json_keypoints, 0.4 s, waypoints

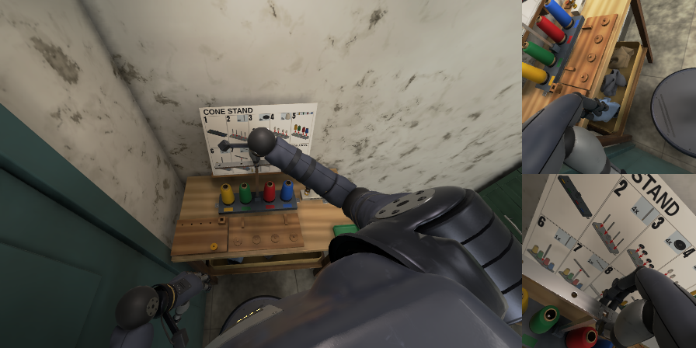R 525 -283 282, -1 -1 -100, 87 -49 0, 17, tips 15 29 124, 24 61 126, 6 62 125, -10 43 56, -22 42 51. L 267 97 141, -13 25 -96, -34 90 28, 96, tips 15 12 123, 21 -106 124, 4 -106 125, -13 -107 122, -28 -104 102. Base. Head -33 52. Camera 113 -41 824, 52 -33 -79, -54 -84 0
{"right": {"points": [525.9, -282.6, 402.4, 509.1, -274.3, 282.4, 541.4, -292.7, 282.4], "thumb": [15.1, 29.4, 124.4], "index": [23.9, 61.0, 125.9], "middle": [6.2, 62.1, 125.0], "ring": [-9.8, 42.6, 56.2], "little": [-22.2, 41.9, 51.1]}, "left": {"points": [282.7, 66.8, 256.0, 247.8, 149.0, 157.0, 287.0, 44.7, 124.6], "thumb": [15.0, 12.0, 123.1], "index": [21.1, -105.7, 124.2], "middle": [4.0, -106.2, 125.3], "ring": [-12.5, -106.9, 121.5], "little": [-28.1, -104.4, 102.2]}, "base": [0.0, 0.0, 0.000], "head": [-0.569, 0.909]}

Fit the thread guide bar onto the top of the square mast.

{"right": {"points": [525.7, -282.2, 385.7, 515.4, -277.6, 265.7, 534.5, -288.6, 265.6], "thumb": [17.1, 44.6, 120.3], "index": [22.3, 51.7, 122.8], "middle": [6.3, 56.0, 122.2], "ring": [-9.9, 42.7, 55.9], "little": [-21.6, 41.1, 50.7]}, "left": {"points": [282.1, 67.1, 256.5, 246.9, 148.5, 157.0, 287.0, 44.4, 125.2]}, "head": [-0.566, 0.910]}
